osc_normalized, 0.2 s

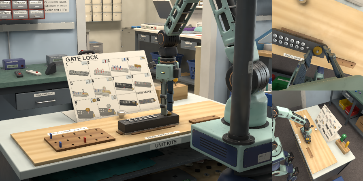R 420 34 962, 0 0 -100, 55 -83 0, 48. Base. Camera -841 912 1395, 84 -49 -23, -50 -86 0

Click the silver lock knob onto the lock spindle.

[0.068, 0.047, 0.101, 0.000, 0.000, 0.000, 0.31, 0.000, 0.000, 0.000]
